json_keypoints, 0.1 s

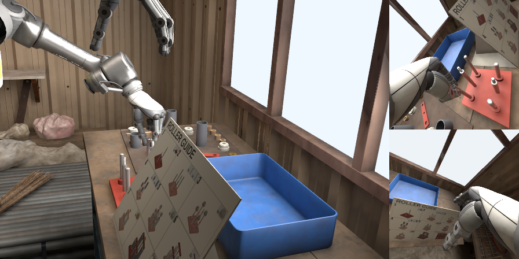R 596 -373 470, 0 0 -100, 100 -6 0, 104, tips 9 -10 133, 25 112 135, 7 113 135, -11 113 131. L 583 1 140, 2 -1 -100, -91 41 -2, 1, tips 16 -38 135, 17 -62 136, 7 -48 68, -11 -46 60. Base. Camera 715 -1088 569, 0 94 -33, 100 1 4
{"right": {"points": [596.2, -373.1, 589.8, 534.1, -368.8, 470.1, 657.5, -376.8, 469.6], "thumb": [8.8, -10.0, 133.1], "index": [24.9, 112.2, 134.9], "middle": [6.5, 112.7, 135.3], "ring": [-11.4, 113.1, 131.3]}, "left": {"points": [581.6, 2.4, 259.8, 573.7, 5.3, 139.6, 593.0, -3.3, 140.0], "thumb": [16.5, -38.1, 134.6], "index": [17.0, -62.4, 135.7], "middle": [7.0, -48.4, 68.0], "ring": [-10.9, -46.4, 60.0]}, "base": [0.0, 0.0, 0.000]}

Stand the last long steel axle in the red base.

{"right": {"points": [596.3, -373.1, 589.8, 534.1, -368.8, 470.0, 657.6, -376.9, 469.5]}, "left": {"points": [581.3, 2.4, 259.8, 573.2, 5.5, 139.7, 592.9, -3.3, 140.0], "thumb": [16.6, -37.9, 134.2], "index": [17.1, -63.0, 135.5], "middle": [6.9, -47.9, 68.2], "ring": [-10.9, -46.2, 60.4]}, "base": [-0.1, 0.1, 0.000]}
